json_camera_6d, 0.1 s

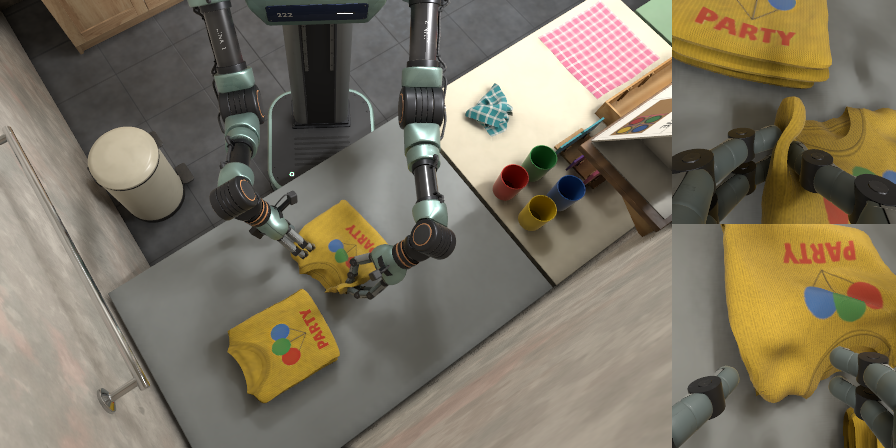R -89 34 1170, 48 36 80, 53 60 -59, 64, tips 0 -41 146, 12 40 147, -12 40 146. L 39 137 1149, -67 45 59, -51 -86 8, 0, tips 0 8 144, 12 -9 146, -12 -8 146. Base. Camera 1197, 1 -33 -94
{"right": {"position": [-0.089, 0.034, 1.170], "rotation": [0.695, -0.712, -0.097, 0.535, 0.603, -0.592], "gripper": 0.064, "thumb": [0.000, -0.041, 0.146], "index": [0.012, 0.040, 0.147], "middle": [-0.012, 0.040, 0.146]}, "left": {"position": [0.039, 0.137, 1.149], "rotation": [-0.543, 0.242, -0.804, -0.506, -0.858, 0.084], "gripper": 0.000, "thumb": [0.000, 0.008, 0.144], "index": [0.012, -0.009, 0.146], "middle": [-0.012, -0.008, 0.146]}, "base": [0.000, 0.000, 0.000]}

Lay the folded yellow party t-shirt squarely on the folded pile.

{"right": {"position": [-0.086, 0.035, 1.178], "rotation": [0.587, -0.809, 0.032, 0.678, 0.469, -0.566], "gripper": 0.065, "thumb": [0.000, -0.042, 0.146], "index": [0.012, 0.041, 0.147], "middle": [-0.012, 0.040, 0.146]}, "left": {"position": [0.039, 0.137, 1.149], "rotation": [-0.543, 0.242, -0.804, -0.506, -0.858, 0.083], "gripper": 0.000, "thumb": [0.000, -0.013, 0.132], "index": [0.012, 0.008, 0.137], "middle": [-0.012, 0.008, 0.138]}, "base": [0.000, 0.000, 0.000]}
